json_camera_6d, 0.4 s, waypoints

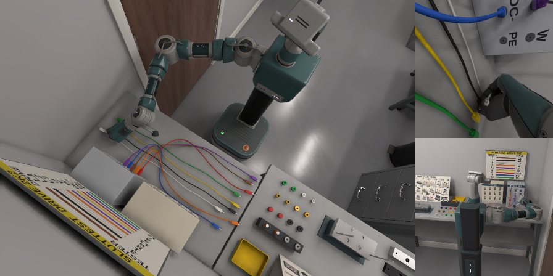R -433 -27 1016, -62 -14 77, -55 79 -29, 2, tips 15 34 125, 16 59 126, 6 43 74, -10 40 66, -21 40 59. Base. Camera 1003, 6 -29 -95
{"arm": {"position": [-0.433, -0.027, 1.016], "rotation": [0.567, 0.603, 0.562, -0.546, 0.785, -0.291], "gripper": 0.002, "thumb": [0.015, 0.034, 0.125], "index": [0.016, 0.059, 0.126], "middle": [0.006, 0.043, 0.074], "ring": [-0.010, 0.040, 0.066], "little": [-0.021, 0.040, 0.059]}, "base": [0.000, 0.000, 0.000]}

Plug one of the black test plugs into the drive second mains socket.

{"arm": {"position": [-0.427, -0.030, 0.989], "rotation": [0.570, 0.597, 0.564, -0.540, 0.790, -0.291], "gripper": 0.000, "thumb": [0.017, 0.049, 0.119], "index": [0.018, 0.044, 0.120], "middle": [0.006, 0.044, 0.069], "ring": [-0.010, 0.040, 0.061], "little": [-0.021, 0.040, 0.056]}, "base": [0.000, 0.000, 0.000]}
